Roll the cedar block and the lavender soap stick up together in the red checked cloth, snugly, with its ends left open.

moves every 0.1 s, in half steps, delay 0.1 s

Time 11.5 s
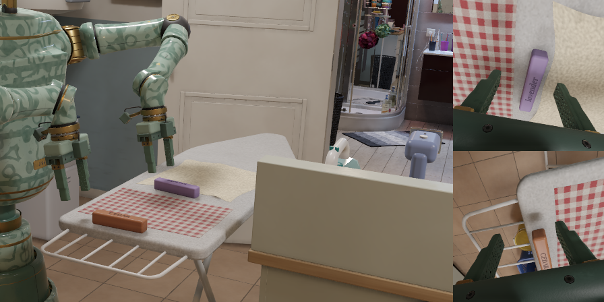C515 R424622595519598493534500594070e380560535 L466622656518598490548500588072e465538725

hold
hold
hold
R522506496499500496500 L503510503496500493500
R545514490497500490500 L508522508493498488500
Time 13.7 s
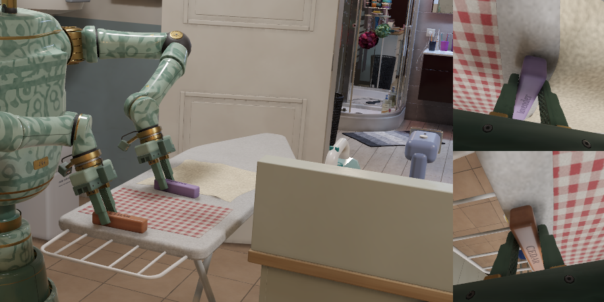C515 R444634591539591485534500594027e383570539 L470634656537591481546500589027e466548727

R526466503499470498500 L504468482500530500500
R539484506500446500500 L503484474500554500500
R552494507502434499500 L506494467500564500500
R556496508501432498500 L507496465500568500500
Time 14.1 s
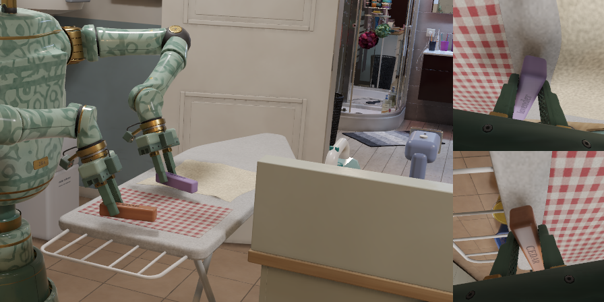C515 R451629591541591497506500600027e382568538 L471629652530591471569500572027e465546730

R555498506501430498500 L507496463500570500500
R553498506499430498500 L505496464498570501500
R553498506499432498500 L505498465498570499500
R553498506499432498500 L506498467499570498500
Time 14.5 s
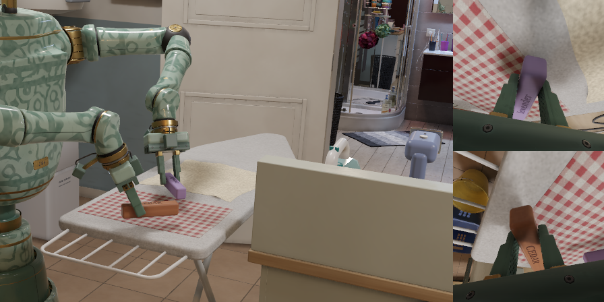C515 R463629593537591518455500589027e386568540 L473628643511591460596501528027e466546728

R552498507502430499500 L504498468499570498500
R550498507501430498500 L499500467500568500500
R543502515499438498500 L498502463500558500500
R535506524499450498500 L499506457498546499500
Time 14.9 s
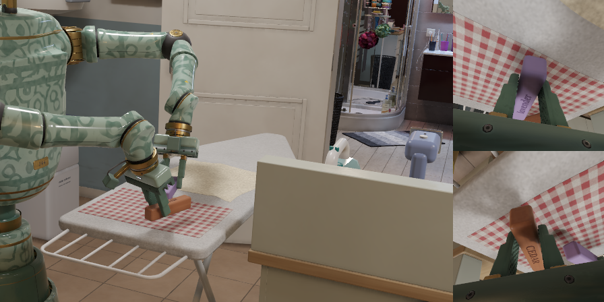C515 R475629595523591536416499555027e396571549 L474628636490591460597501477027e467552721

R525512539499472498500 L497512449498526499500
R514518552 L496518445
R505522540 L495520460e498512453
R499524521499500498510 L499522480500500500510
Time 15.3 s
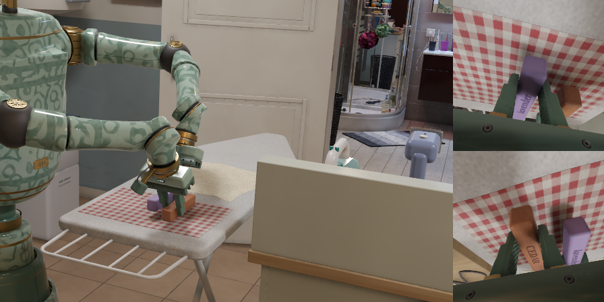C515 R480633604517591539408500539027e403574558 L473633624483591461592500461027e466557710

R498514509500500500509 L500514492500500500509
hold
hold
hold
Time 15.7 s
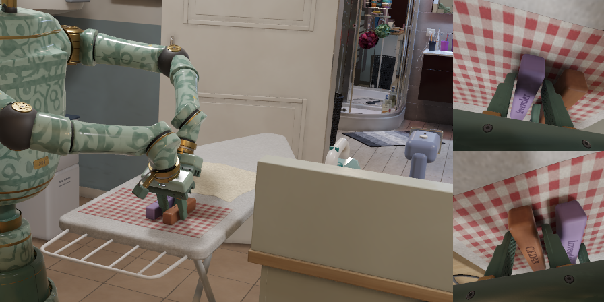C515 R480635605516591539408500539036e403575559 L474635623483591461592501461036e466558708

hold
hold
R495476491 L501480502
R491454482500502500500 L501462504
R495446474500514500500 L500458506
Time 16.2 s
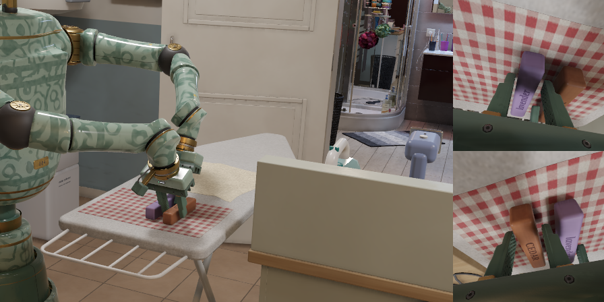C515 R479628603517591538409500541036e402572556 L474629624483591461592500461036e466556710

R502454470498532501500 L501466504500500500521
R513472470499556502500 L504480499
R521492472499578502497 L506492492500500500540
R524502473499586502500 L506496490500500500540
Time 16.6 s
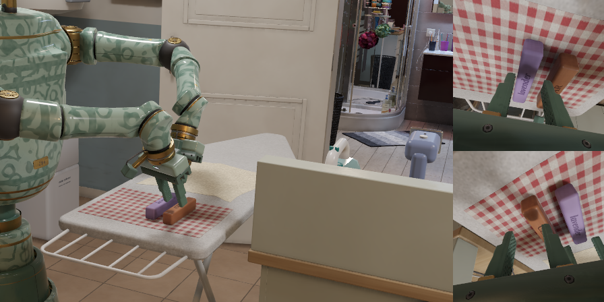C515 R481624597529591528432499573033e399567551 L475626623483591461592500461036e467553710

R525502470499588502500e511472503 L506498490500500500540
R523502471499590504500 L508498492500500500540
R521502472499590504500 L510500489500500500530
R518504474499586502500 L510508485
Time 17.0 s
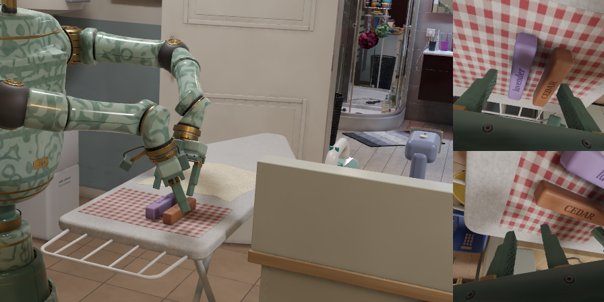C515 R487624590538592500501499600033e403562554 L477626620483591461592501461106e466554707

R516508475497580503496 L510518483
R518520474499558502500 L504528484
R523530477500536500495 L499532490499500498500
R520538482500516500500 L496530493
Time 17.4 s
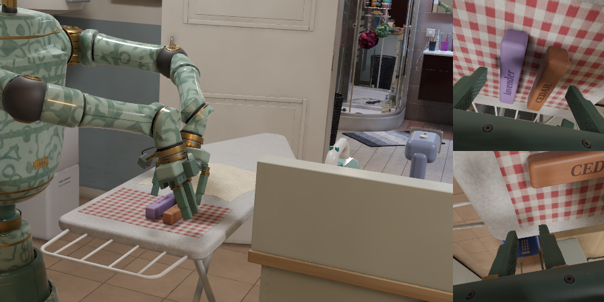C515 R491629585535593486537500593028e408562561 L478631618483591461592500461106e465559703

R515538488498504501500 L497520495500500500460e497506490
R509522494 L498510499500500500460
R502506499 L500502500500500500460
L498498501500500500480
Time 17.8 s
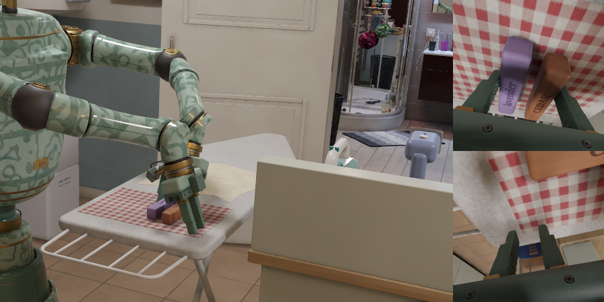C515 R494634583534593485539501592028e410565565 L478634617483591461592501461061e465560702

hold
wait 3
L500498500500500500505
hold
hold
